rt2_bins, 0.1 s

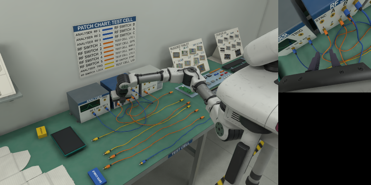R 851 161 915, 41 -12 -90, -29 -96 0, 31. Base. Camera -65 755 1666, 66 -54 -52, -62 -78 2

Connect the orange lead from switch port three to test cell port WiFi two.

0 121 110 129 128 127 116 183 128 128 128
